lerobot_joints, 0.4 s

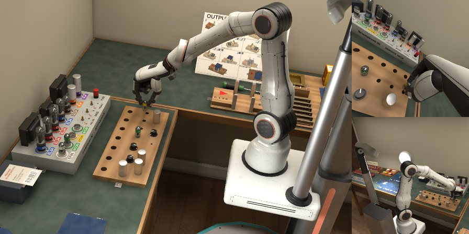R joints 31 10 123 49 24 -81, 567 -212 83, 3 0 -100, 100 -8 3, 3, tips 21 48 176, 22 84 177, 9 61 100, -14 57 89, -30 56 80. Torso joints 516. Base. Camera 232 1339 1152, 10 -81 -58, -98 -19 9
{"j1.pos": 31.4, "j2.pos": 9.7, "j3.pos": 122.7, "j4.pos": 48.9, "j5.pos": 23.7, "j6.pos": -80.6, "grip.pos": 2, "thumb_x.pos": 21.3, "thumb_y.pos": 48.2, "thumb_z.pos": 175.7, "index_x.pos": 22.3, "index_y.pos": 84.1, "index_z.pos": 177.5, "middle_x.pos": 9.1, "middle_y.pos": 61.3, "middle_z.pos": 100.3, "ring_x.pos": -13.8, "ring_y.pos": 56.9, "ring_z.pos": 89.0, "little_x.pos": -29.6, "little_y.pos": 55.7, "little_z.pos": 80.1, "t1.pos": 515.5, "forward.pos": 0.0, "left.pos": 0.0, "turn_left.pos": 0.0}

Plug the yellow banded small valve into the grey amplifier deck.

{"j1.pos": 19.1, "j2.pos": 10.9, "j3.pos": 118.7, "j4.pos": 29.6, "j5.pos": 17.8, "j6.pos": -48.4, "grip.pos": 0, "thumb_x.pos": 23.2, "thumb_y.pos": 69.7, "thumb_z.pos": 168.3, "index_x.pos": 25.4, "index_y.pos": 63.2, "index_z.pos": 170.0, "middle_x.pos": 9.2, "middle_y.pos": 61.4, "middle_z.pos": 93.3, "ring_x.pos": -14.6, "ring_y.pos": 58.1, "ring_z.pos": 82.2, "little_x.pos": -29.4, "little_y.pos": 57.4, "little_z.pos": 74.5, "t1.pos": 515.5, "forward.pos": 0.0, "left.pos": 0.0, "turn_left.pos": 0.0}
